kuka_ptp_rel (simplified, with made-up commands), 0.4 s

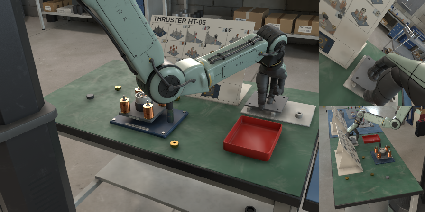R joints 20 20 84 16 -78 -33, 649 -133 40, -12 -3 -99, 96 24 -12, 44, tips 19 25 148, 30 88 150, 8 87 149, -13 49 80. Torso joints 718. Base. Camera -267 -589 565, 61 64 -47, 71 -71 -5

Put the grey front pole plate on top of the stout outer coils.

PTP_REL {A1 0.29, A2 -0.69, A3 -0.89, A4 0.23, A5 1.43, A6 -0.74}
GRIP(44.2)
